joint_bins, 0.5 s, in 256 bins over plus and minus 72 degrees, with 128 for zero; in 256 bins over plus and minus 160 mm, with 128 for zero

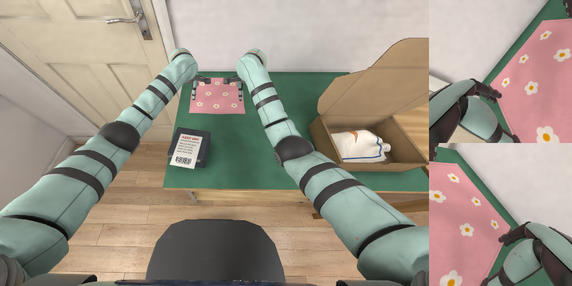R joints 69 6 -5 60 27 -93 49, 717 -103 44, 0 -5 -100, 100 -2 0, 78, tips 12 -7 104, 18 82 106, 3 86 106. L joints 73 19 -29 58 46 -88 59, 720 99 43, 0 5 -100, -100 2 0, 79, tips 12 7 104, 18 -85 106, 3 -85 105. Torso joints 166. Base. Camera 190 2 482, 50 1 -86, 2 -100 0

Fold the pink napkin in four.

136 130 124 103 125 150 121 247 128 128 128 128 128 128 128 128 128 135 123 124 103 122 148 119 251 128 128 128 128 128 128 128 128 128 128 128 128 128
